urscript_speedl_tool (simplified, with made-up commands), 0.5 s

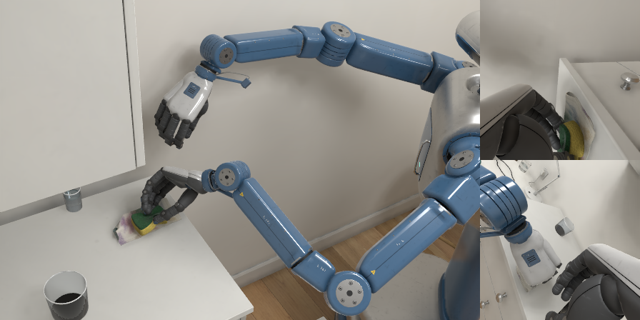R -119 1004 1349, -22 97 12, -48 0 -88, 30, tips 21 40 176, 30 92 178, 6 92 178, -18 93 173, -39 96 155. L -190 1169 1200, -67 61 -41, 55 4 -83, 19, tips 21 -41 177, 30 -88 179, 6 -75 179, -18 -74 173, -39 -77 155. Camera 1206, 3 62 78, 100 -5 0

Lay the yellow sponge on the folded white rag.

right: speedl(in_tool([0.000, 0.001, 0.001, 0.00, 0.00, 0.00]), a=5)
right: rq_move(197)
right: set_thumb([0.000, 0.000, 0.000])
right: set_index([0.000, 0.000, 0.000])
right: set_middle([0.000, 0.000, 0.000])
right: set_ring([0.000, 0.000, 0.000])
right: set_little([0.000, 0.000, 0.000])
left: speedl(in_tool([0.000, 0.000, 0.001, 0.00, 0.00, 0.00]), a=5)
left: rq_move(114)
left: set_thumb([-0.001, 0.073, 0.003])
left: set_index([0.001, -0.073, 0.003])
left: set_middle([-0.001, -0.096, 0.003])
left: set_ring([-0.001, -0.087, 0.000])
left: set_little([-0.003, -0.075, 0.003])
